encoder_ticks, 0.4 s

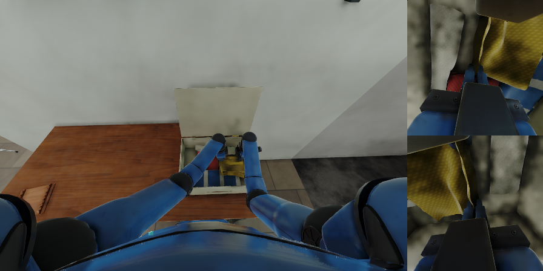R joints 7 14 82 1 -96 -96, 520 -262 48, 0 2 -100, 100 0 0, 9. L joints -36 33 51 8 -78 -56, 520 -140 48, 1 -17 -98, -100 0 -1, 10. Torso joints 756. Base. Camera 104 -3 873, 60 -3 -80, -4 -100 0
2125,2207,2977,2064,958,951,9,1640,2426,2629,2139,1158,1416,10,756,0,0,2048

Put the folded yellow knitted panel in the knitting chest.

2123,2207,2985,2060,953,953,36,1643,2428,2634,2142,1150,1415,36,756,0,0,2048
